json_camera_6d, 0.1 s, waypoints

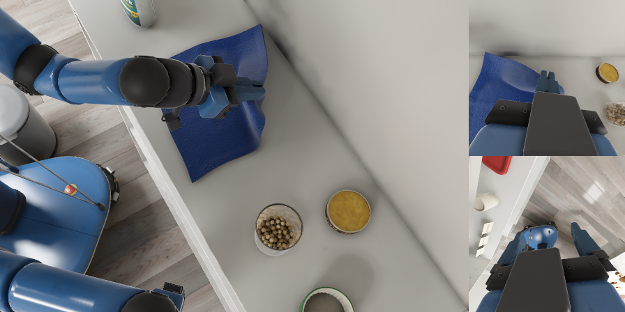R -116 293 805, -3 35 94, -25 90 -35, 94. L 36 -118 835, 76 -3 65, 32 89 -33, 4. Camera 2003, 3 -35 -93
{"right": {"position": [-0.116, 0.293, 0.805], "rotation": [0.968, 0.243, -0.064, -0.249, 0.903, -0.349], "gripper": 0.094}, "left": {"position": [0.036, -0.118, 0.835], "rotation": [0.562, -0.458, -0.689, 0.319, 0.888, -0.330], "gripper": 0.004}}

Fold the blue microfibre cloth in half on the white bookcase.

{"right": {"position": [-0.116, 0.292, 0.805], "rotation": [0.968, 0.242, -0.065, -0.249, 0.903, -0.349], "gripper": 0.094}, "left": {"position": [0.015, -0.105, 0.829], "rotation": [0.492, -0.464, -0.737, 0.349, 0.880, -0.322], "gripper": 0.004}}
